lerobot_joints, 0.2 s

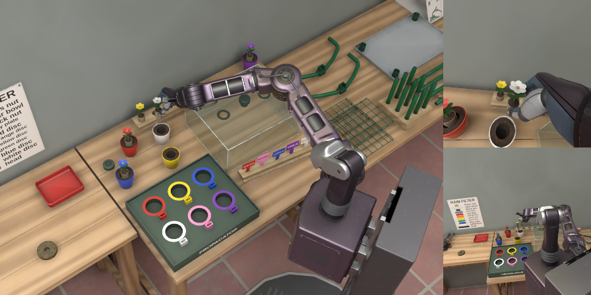R joints 108 39 -117 80 -117 55 -69, 677 -216 118, 35 31 -88, 68 -74 1, 8, tips 12 25 105, 13 56 106, 5 37 59, -8 34 52, -18 33 47. Torso joints 516. Base. Camera -3 774 1511, 25 -55 -80, -89 -46 3
{"j1.pos": 108.3, "j2.pos": 38.8, "j3.pos": -116.7, "j4.pos": 80.2, "j5.pos": -116.5, "j6.pos": 55.1, "j7.pos": -68.6, "grip.pos": 10, "thumb_x.pos": 12.1, "thumb_y.pos": 25.3, "thumb_z.pos": 104.9, "index_x.pos": 12.9, "index_y.pos": 55.6, "index_z.pos": 105.6, "middle_x.pos": 5.2, "middle_y.pos": 36.6, "middle_z.pos": 59.1, "ring_x.pos": -7.9, "ring_y.pos": 33.7, "ring_z.pos": 52.4, "little_x.pos": -18.2, "little_y.pos": 33.0, "little_z.pos": 47.5, "t1.pos": 516.1, "forward.pos": 0.0, "left.pos": 0.0, "turn_left.pos": 0.0}

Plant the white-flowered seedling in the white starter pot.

{"j1.pos": 108.5, "j2.pos": 40.8, "j3.pos": -116.5, "j4.pos": 85.9, "j5.pos": -117.3, "j6.pos": 53.3, "j7.pos": -70.3, "grip.pos": 0, "thumb_x.pos": 12.5, "thumb_y.pos": 30.3, "thumb_z.pos": 103.9, "index_x.pos": 13.1, "index_y.pos": 50.6, "index_z.pos": 104.5, "middle_x.pos": 5.2, "middle_y.pos": 36.6, "middle_z.pos": 59.0, "ring_x.pos": -7.9, "ring_y.pos": 33.7, "ring_z.pos": 52.2, "little_x.pos": -18.1, "little_y.pos": 33.0, "little_z.pos": 47.4, "t1.pos": 516.1, "forward.pos": -0.2, "left.pos": -0.1, "turn_left.pos": 0.0}
